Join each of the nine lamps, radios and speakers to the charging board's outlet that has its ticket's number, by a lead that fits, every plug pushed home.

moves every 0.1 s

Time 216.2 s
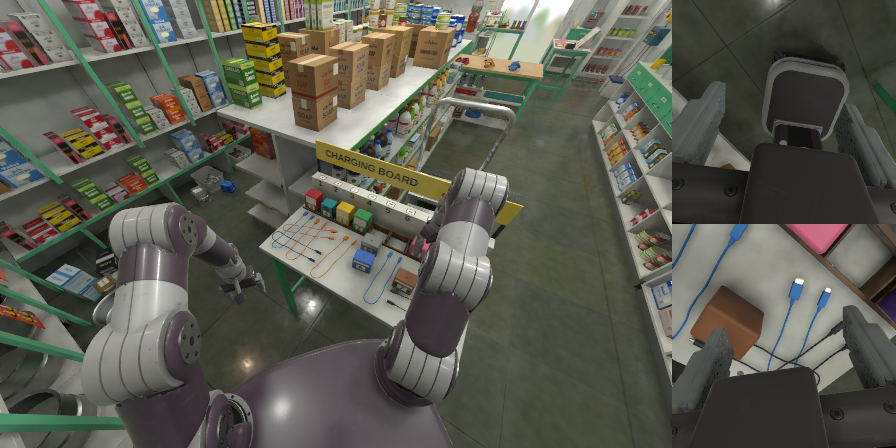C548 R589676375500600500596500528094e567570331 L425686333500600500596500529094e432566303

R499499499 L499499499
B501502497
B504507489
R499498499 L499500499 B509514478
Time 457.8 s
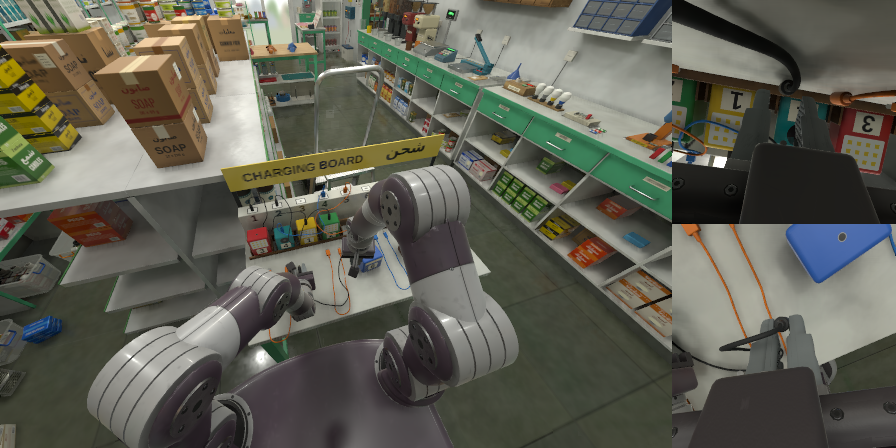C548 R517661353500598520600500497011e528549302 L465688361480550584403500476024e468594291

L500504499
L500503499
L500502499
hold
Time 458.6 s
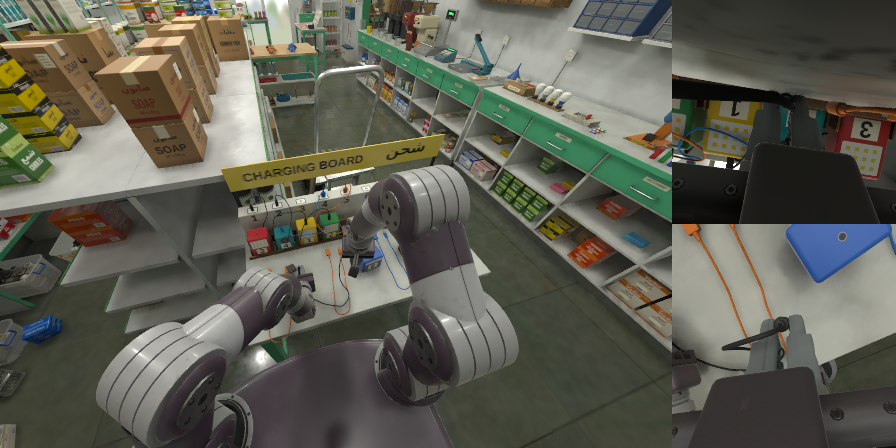C548 R517661353500598520600500497011e528549303 L465690361479550584403500476011e468596292

hold
hold
hold
L501495496
L501489492500500499500
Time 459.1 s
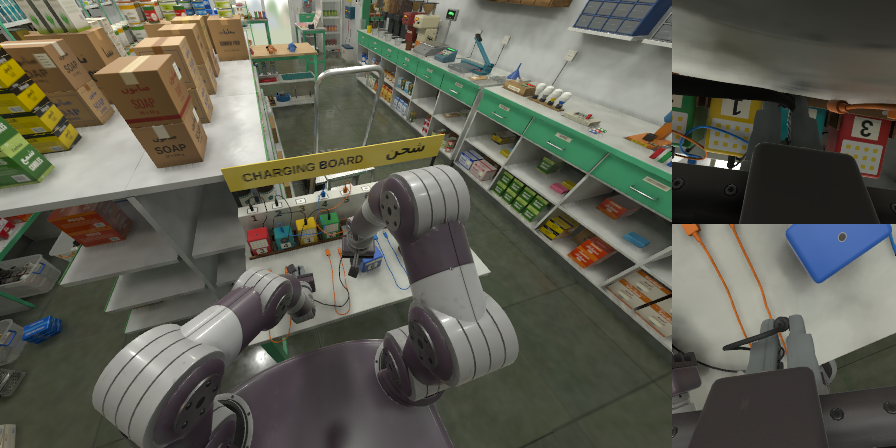C548 R517661353500598520600500497011e528549302 L465689360480550584403500477011e468595291

R499499499 L499481487501497498500
R497498500 L495476483501492496500
R493494502501498500500 L484474484502483492500
R488490506502497500500 L472473486503472486500
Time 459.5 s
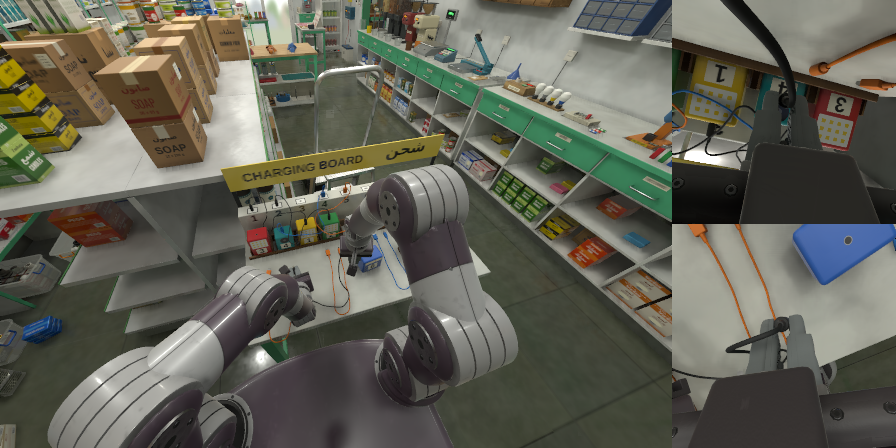C548 R515660354500598520600500499011e528549302 L460679353470551581409510460011e468586286

R480486510503496501500 L460474491505462480500
R474483513504495501500 L454475494507454476500
R471480515504494501500 L455476496508452473500
R469479517505493501500 L460476497510452472500
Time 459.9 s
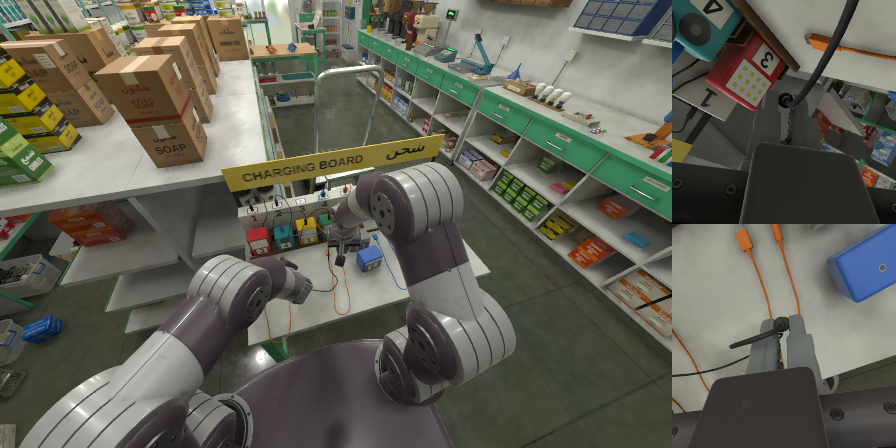C548 R504652361497597526600501507011e525547301 L442669351445560558461543418011e464575285

R469478517505493501500 L466475499511452471500
R469478516505493501500 L473475501513453470500
R469479516505494501500 L480475503514454470500
R469479516505494501500 L485475504515455470500
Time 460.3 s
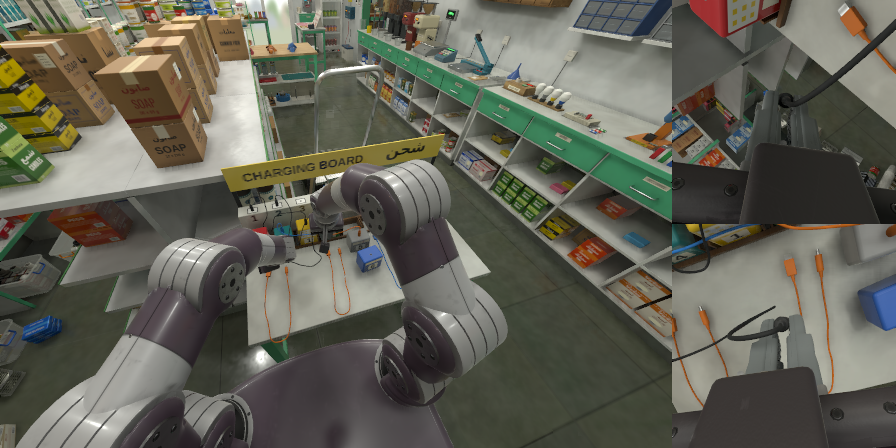C548 R491644368494595532599501516011e521547301 L432658352444577532540558429011e457566286

R473481513504494501500 L492475506516455469500
R478484511504495500500 L497475508517456469500
R485488508503497500500 L501475508519456469500
R491493504502498501500 L503476510520458469500
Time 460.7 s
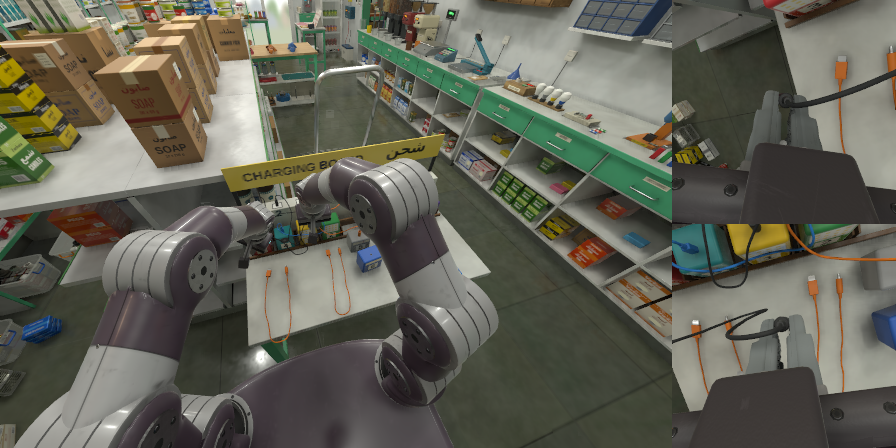C548 R483638372492593536598500522011e518547302 L431650355462589523588543480011e450559284

R496497501 L503478514519463471500
L501480521519468474500
L495487535518479481500
L489496547516491490500
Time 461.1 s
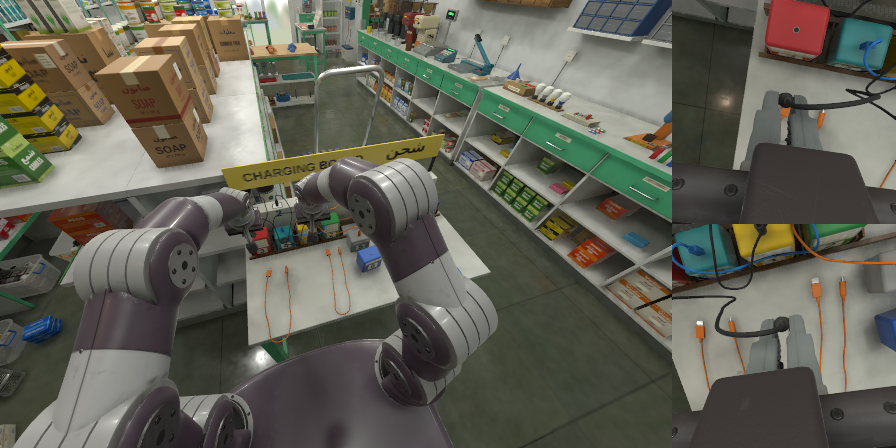C548 R482637373491593536597500523011e518547303 L430642368483591537595504532011e445557284

L486513549513499497500
L487527543510503501500
L492533526507504502500
L497531510
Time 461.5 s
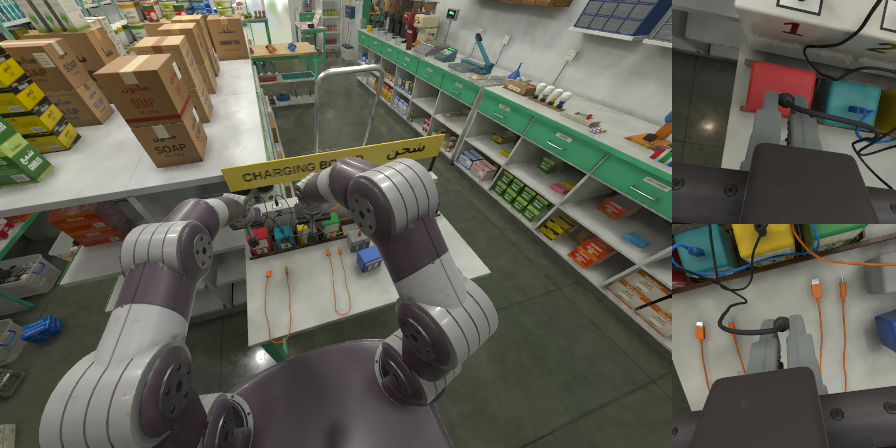C548 R482638373491593536597500523011e518547302 L426652382485587547595500530011e442567294

L500520500
L500508499
hold
R500499499
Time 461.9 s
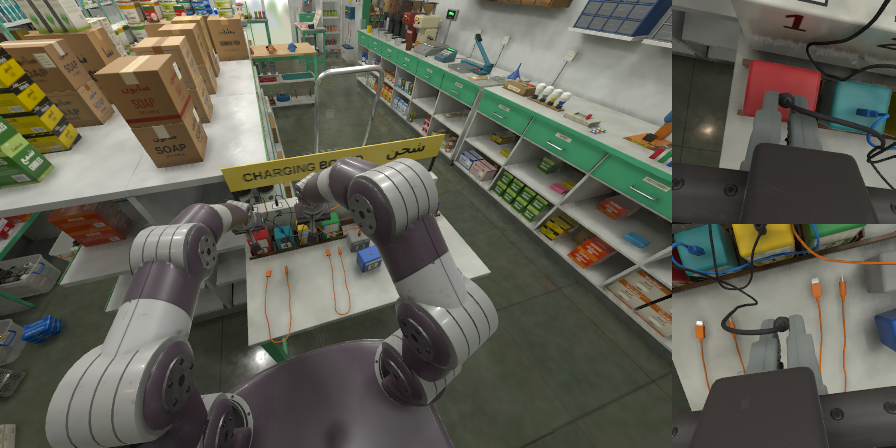C548 R482637373491593536597500523011e518547302 L426657383485586549596500529011e441570297

L501499499
hold
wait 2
R501499500
L501499499
